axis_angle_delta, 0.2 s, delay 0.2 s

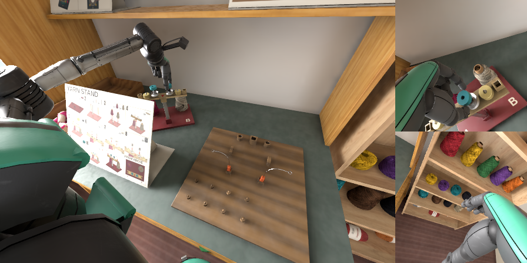R 352 -371 435, 0 1 -100, 100 0 0, 96, tips 15 -12 123, 21 106 124, 4 106 125, -13 107 122, -28 104 102. L 517 538 217, 2 0 -100, -74 -67 -1, 16, tips 10 -26 125, 21 -70 126, 7 -45 70, -10 -42 61, -22 -41 56. Base. Head 37 38. Camera 111 52 510, 56 48 -68, 60 -79 -6

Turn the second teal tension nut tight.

right thumb: 0.0 0.0 0.0; index: 0.0 0.0 0.0; ring: 0.0 0.0 0.0
left position: 0.0 0.0 0.0; gripper: 0.0; thumb: 0.5 -1.5 -0.4; index: -0.4 1.7 -0.4; middle: 0.0 0.0 0.0; little: 0.1 0.0 -0.1
base: 0.0 0.0 0.0
